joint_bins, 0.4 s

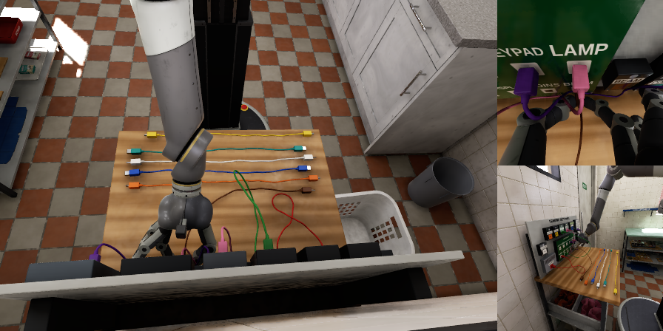R joints 23 70 9 95 7 -31 86, 741 -172 877, 66 -12 -74, -19 -98 0, 8, tips 0 -18 175, 30 108 169, 0 14 177, -30 107 170. Torso joints 966. Camera 862 -120 1565, -45 17 -88, 16 98 11

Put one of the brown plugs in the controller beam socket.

126 129 128 123 128 132 127 0 128 128 128 128 121 131 128 128 128 128 121 131 128
